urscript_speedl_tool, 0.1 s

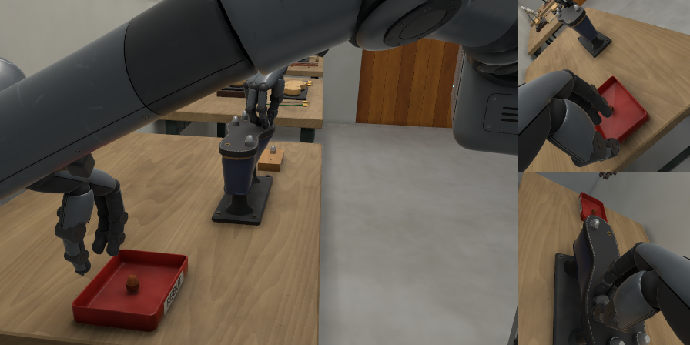R 23 240 1012, 0 100 -1, -64 0 -77, 10, tips 15 33 123, 25 60 125, 6 60 124, -14 43 56. L -187 279 484, 0 100 0, -27 0 -96, 30, tips 17 -24 123, 26 -70 125, 6 -70 125, -13 -40 67. Base. Camera 416, 1 34 94, 100 -2 0

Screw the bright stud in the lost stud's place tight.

speedl(in_tool([0.000, 0.000, 0.000, 0.01, -0.02, 0.39]), a=5) # right
rq_move(255) # right
set_thumb([0.012, 0.002, -0.006]) # right
set_index([0.000, 0.000, 0.000]) # right
set_middle([0.000, 0.000, 0.000]) # right
set_ring([0.000, 0.000, 0.000]) # right
speedl(in_tool([0.000, 0.000, 0.000, 0.00, 0.00, 0.00]), a=5) # left
rq_move(174) # left
set_thumb([0.000, 0.000, 0.000]) # left
set_index([0.000, 0.000, 0.000]) # left
set_middle([0.000, 0.000, 0.000]) # left
set_ring([0.000, 0.000, 0.000]) # left
set_base([0.000, 0.000, 0.00])
